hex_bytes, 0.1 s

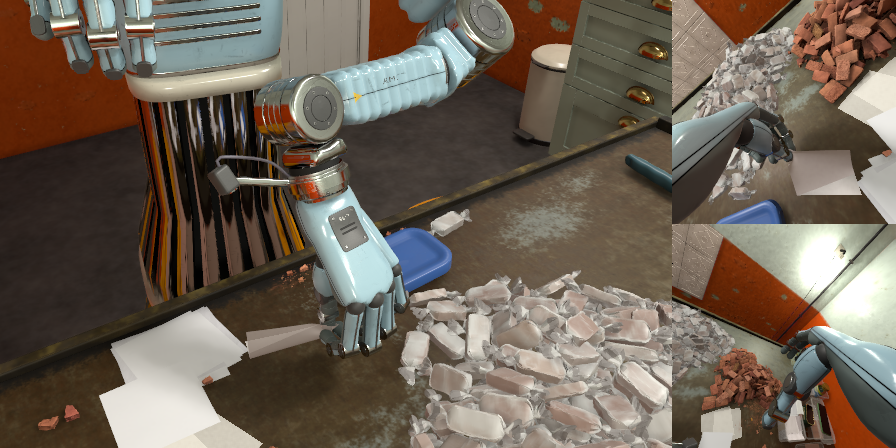R -137 149 450, 0 100 0, 17 0 -98, 108, tips 16 23 126, 25 155 127, 7 155 127, -11 156 122, -28 156 103. L -2 524 531, -27 91 31, -59 -41 69, 0, tips 16 -81 126, 25 -92 128, 7 -91 128, -11 -90 122, -28 -93 106. Camera 590, 0 58 81, 100 0 0

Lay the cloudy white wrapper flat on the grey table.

8008008008008008000008008008008008008008008008008008008008008008007F37DA81F800800800FFF800800800800800800800800800800800800800800800
